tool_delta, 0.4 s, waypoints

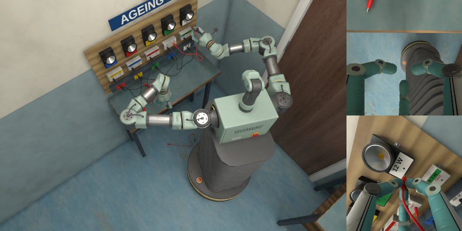R 101 1161 1213, -60 0 80, 0 100 0, 7, tips 0 -12 147, 9 6 147, -11 6 146. L -97 1338 759, 1 100 -3, 40 3 92, 29, tips 0 22 132, 20 -11 133, -19 -11 132. Base. Camera 2298, -3 89 45, 100 3 0

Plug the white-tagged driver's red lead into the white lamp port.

R501498530500501500493t500507497i492493495m507495496 L505400533501500537499t500500499i501501499m500500500 B500500500
